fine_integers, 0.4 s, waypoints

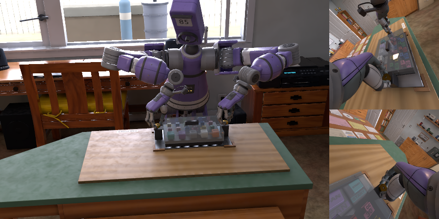R 457 -198 938, 0 1 -100, 40 -92 -1, 17, tips 10 29 124, 23 60 125, 6 61 125, -10 43 56. L 460 105 940, 0 1 -100, -41 91 1, 17, tips 18 -30 124, 22 -63 126, 6 -59 124, -11 -42 56. Base. Camera 1840 -243 1633, -91 5 -41, 7 100 -2
45693,-19750,93794,-30703,-6352,42,1706,1040,2852,12376,2341,6008,12525,600,6108,12531,-985,4277,5566,46035,10476,93977,-6611,30644,124,1664,1803,-2982,12409,2230,-6345,12581,632,-5948,12413,-1050,-4246,5608,0,0,0

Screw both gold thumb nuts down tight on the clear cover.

45630,-19710,93962,-30834,-6268,17,2123,1162,2557,12375,2367,6203,12527,613,6306,12478,-983,4281,5558,45588,10217,94016,-6256,30852,-25,2107,1606,-2749,12435,2208,-6569,12577,623,-6384,12451,-1050,-4146,5608,-9,5,2
